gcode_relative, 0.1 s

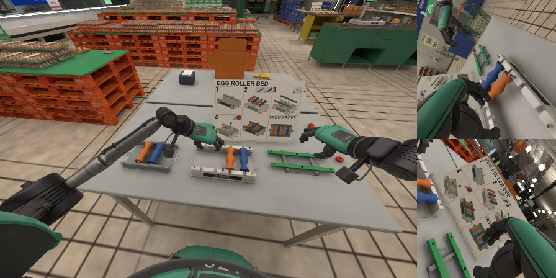R 473 -297 170, 41 -8 -91, 80 52 31, 46, tips 15 16 125, 23 77 125, 6 77 125, -10 40 66, -21 39 60. L 476 61 112, 34 -8 -94, 0 100 -9, 48, tips 15 -15 124, 23 -78 125, 6 -78 126, -10 -40 65, -22 -40 58. Base. Camera 112 11 541, 69 10 -72, 13 -99 -1

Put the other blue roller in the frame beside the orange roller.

T1 G91 G1 X0.0 Y0.0 Z0.0 A0.0 B0.0 C0.0 S46.2
T2 G91 G1 X0.1 Y21.7 Z-0.1 A2.0 B0.2 C0.0 S48.6
